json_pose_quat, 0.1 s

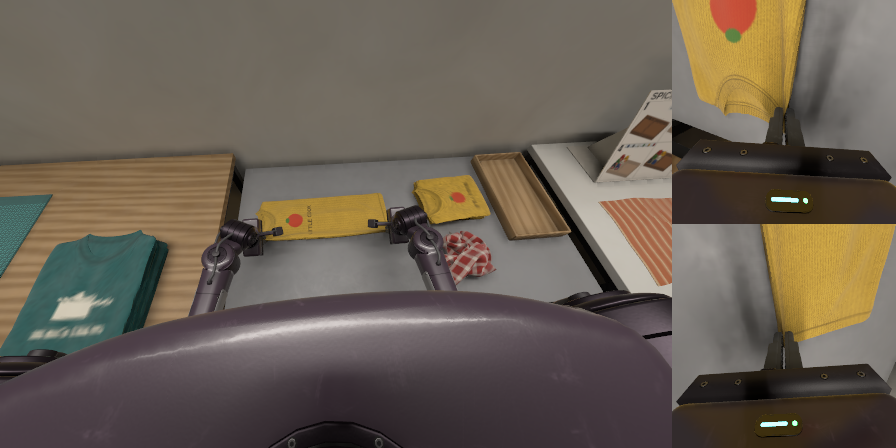R 454 -228 773, 35 0 -94, 94 0 35, 3. L 457 216 772, 35 0 -94, -94 1 -35, 3. Base. Head -6 62. Camera 118 -6 1483, 47 -5 -88, -10 -100 0
{"right": {"position": [0.454, -0.228, 0.773], "rotation": [0.125, 0.698, 0.695, 0.123], "gripper": 0.003}, "left": {"position": [0.457, 0.216, 0.772], "rotation": [0.126, -0.693, 0.699, -0.125], "gripper": 0.003}, "base": [0.000, 0.000, 0.000], "head": [-0.098, 1.080]}

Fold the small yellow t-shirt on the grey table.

{"right": {"position": [0.449, -0.227, 0.774], "gripper": 0.022}, "left": {"position": [0.453, 0.217, 0.774], "rotation": [0.124, -0.694, 0.698, -0.125], "gripper": 0.022}}
